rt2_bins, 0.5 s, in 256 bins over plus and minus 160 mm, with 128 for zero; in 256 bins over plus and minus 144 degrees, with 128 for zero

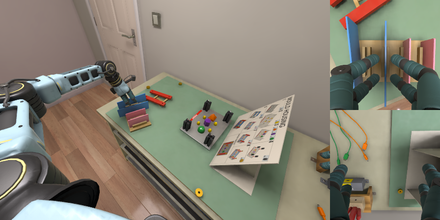R 431 -339 274, 0 0 -100, 24 97 0, 112, tips 19 -66 131, 19 66 131, -19 66 131, -19 -66 131. L 538 457 127, 27 -21 -94, -63 -78 0, 17, tips 19 16 131, 19 -16 131, -19 -17 131, -19 16 131. Base. Head 27 45. Camera 126 37 606, 63 32 -71, 45 -89 0

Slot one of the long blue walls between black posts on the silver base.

0 128 128 128 128 128 128 0 128 128 128 128 128 128 128 128 128 128 128 128 128 125 94 128 128 128 234 128 126 129 128 129 128 128 129 129 128 126 128 128 128 128 128 128
